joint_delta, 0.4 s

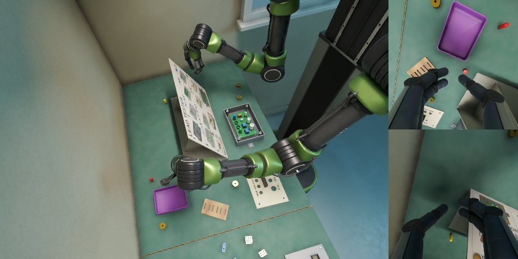R joints 32 -12 135 -23 -89 -149, 334 -428 123, 0 0 -100, -35 94 0, 18, tips 0 -18 146, 12 17 146, -12 17 146. L joints -6 20 96 38 -101 117, 583 103 123, 1 3 -100, 15 -99 -2, 18, tips 0 18 146, 12 -17 147, -12 -17 146. Torso joints 608. Base. Camera 592 390 926, -13 -51 -85, -92 38 -9

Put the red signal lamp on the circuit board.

R501500500501500500499t500501500i500501500m500500500 L422635246386770704499t500500500i500500500m500501500 B500500500
